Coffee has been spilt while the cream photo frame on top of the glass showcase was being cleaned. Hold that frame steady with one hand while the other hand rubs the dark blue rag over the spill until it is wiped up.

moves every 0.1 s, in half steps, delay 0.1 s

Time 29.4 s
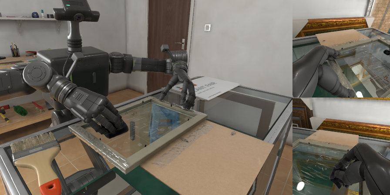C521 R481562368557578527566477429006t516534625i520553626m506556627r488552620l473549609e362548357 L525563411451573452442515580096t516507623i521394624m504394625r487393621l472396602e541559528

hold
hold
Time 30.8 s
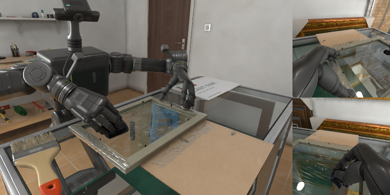C521 R482562368557578527566477429006t516534625i520553626m506556627r488552620l473549609e362548357 L526563411451573452442515580096t516507623i521394624m504394625r487393622l472396602e541559528

Lt496499500
hold
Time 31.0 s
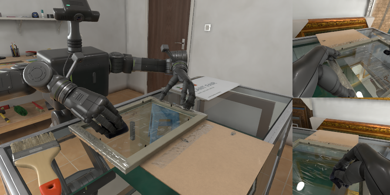C521 R482562368557578527566477429006t516534625i520553626m506556627r488552620l473549609e362548357 L526563411451573452442515580096t516507623i521394624m504394625r487393622l472396602e541559528

hold
hold
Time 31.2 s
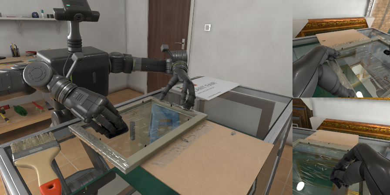C521 R482562368557578527566477429006t516534625i520553626m506556627r488552620l473549609e362548357 L526563411451573452442515580096t516507623i521394624m504394625r487393622l472396602e541559528

hold
hold
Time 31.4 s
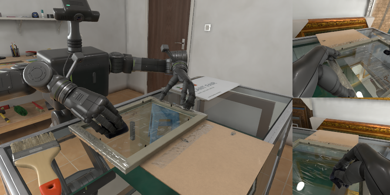C521 R482562368557578527566477429006t516534625i520553626m506556627r488552620l473549609e362548357 L526563411451573452442515580096t516507623i521394624m504394625r487393622l472396602e541559528

hold
hold
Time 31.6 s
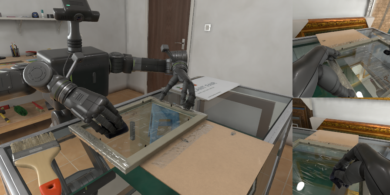C521 R482562368557578527566477429006t516534625i520553626m506556627r488552620l473549609e362548357 L526563411451573452442515580096t516507623i521394624m504394625r487393622l472396602e541559528

hold
hold
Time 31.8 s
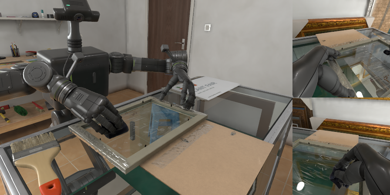C521 R482562368557578527566477429006t516534625i520553626m506556627r488552620l473549609e362548357 L526563411451573452442515580096t516507623i521394624m504394625r487393622l472396602e541559528

hold
hold
